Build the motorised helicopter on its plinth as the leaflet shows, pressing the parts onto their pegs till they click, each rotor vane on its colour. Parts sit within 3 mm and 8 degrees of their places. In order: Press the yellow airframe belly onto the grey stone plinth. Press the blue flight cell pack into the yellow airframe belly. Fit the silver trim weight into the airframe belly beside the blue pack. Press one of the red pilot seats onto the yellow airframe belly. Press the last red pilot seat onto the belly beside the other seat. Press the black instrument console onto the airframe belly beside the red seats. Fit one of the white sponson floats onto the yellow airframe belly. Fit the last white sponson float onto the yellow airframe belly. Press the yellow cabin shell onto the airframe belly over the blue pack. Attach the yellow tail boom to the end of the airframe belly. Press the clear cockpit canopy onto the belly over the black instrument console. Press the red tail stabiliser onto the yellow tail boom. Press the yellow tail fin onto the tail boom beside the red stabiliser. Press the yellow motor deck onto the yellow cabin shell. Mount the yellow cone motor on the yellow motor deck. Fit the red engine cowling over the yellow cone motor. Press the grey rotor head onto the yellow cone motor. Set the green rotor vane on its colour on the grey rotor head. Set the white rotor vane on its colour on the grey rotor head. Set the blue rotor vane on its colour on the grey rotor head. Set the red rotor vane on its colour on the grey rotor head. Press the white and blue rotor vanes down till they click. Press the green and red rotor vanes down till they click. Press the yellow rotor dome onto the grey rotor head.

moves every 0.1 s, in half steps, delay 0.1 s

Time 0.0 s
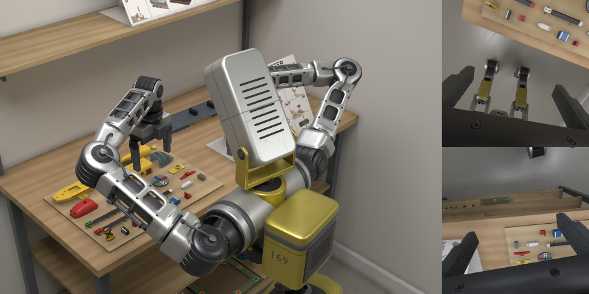C533 R520741627500600500440500420110e591686637 L457729588500600500560500580110e435687521

hold
R500494500 L500494500
R500482500e500482500 L500482500e500482500
R500470500e500468500 L500470500e500468500
R500470500e499466502 L500470500e498466499
R500482500e500480500 L500482500e498480499
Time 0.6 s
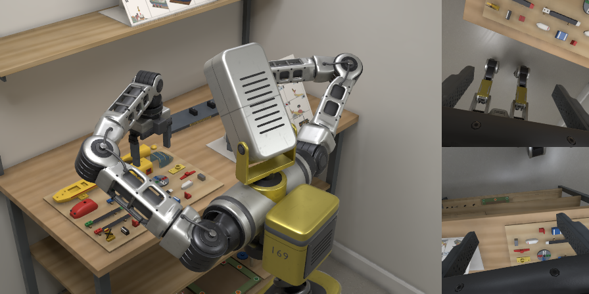C533 R520736627500600500440500420110e591681637 L457724588500600500560500580110e435682521

R500494500 L500494500
hold
hold
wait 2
B500500504
B500500510
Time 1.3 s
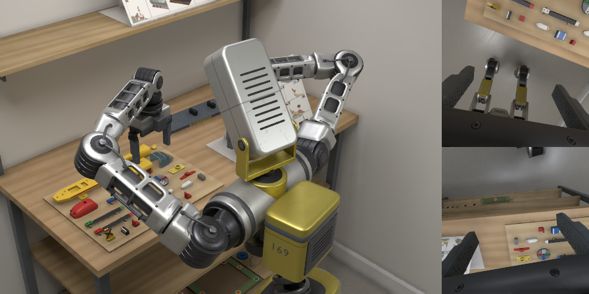C533 R520735627500600500440500420110e591680638 L457723588500600500560500580110e435681520

B500500517
B500500523
B500500529
R498500499 L498500499 B500500536
B500500542
